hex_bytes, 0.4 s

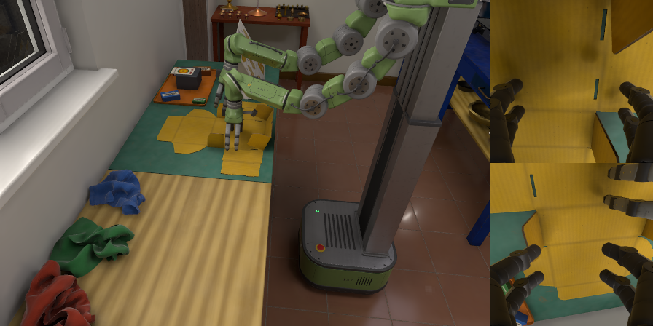R -83 766 1391, -23 97 -11, -11 -14 -98, 71, tips 18 -43 145, 18 44 145, -18 43 145, -18 -43 145. L -27 847 1238, 0 100 0, -11 0 -99, 116, tips 17 66 148, 18 -66 148, -18 -68 147, -18 70 147. Base. Camera 877, 1 62 78, 100 -2 0

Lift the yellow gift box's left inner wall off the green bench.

98F8587628EB8BB7D15827FF7BB80980084A80880084A8088007B680885786E6038057EC80021C80A7CC80380084F8018008648078007A4803800800800
